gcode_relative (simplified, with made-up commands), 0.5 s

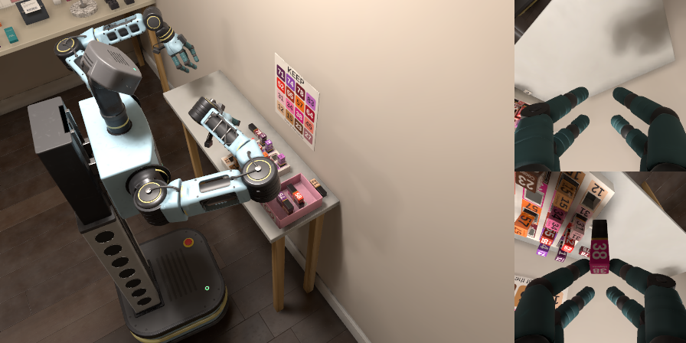R 378 72 169, 41 38 -83, -68 74 0, 18, tips 19 -17 131, 19 17 131, -19 15 131, -19 -15 131. L 375 430 188, 41 -23 -88, 48 88 0, 26, tips 19 21 131, 19 -21 131, -19 -21 131, -19 21 131. Base. Camera 76 -933 1228, 23 58 -78, 91 -42 -4

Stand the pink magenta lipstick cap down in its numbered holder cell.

T1 G91 G1 X28.2 Y-54.6 Z11.7 A-3.9 B3.1 C35.2 S15.2
T2 G91 G1 X0.1 Y0.3 Z0.2 A0.0 B0.0 C0.0 S26.7
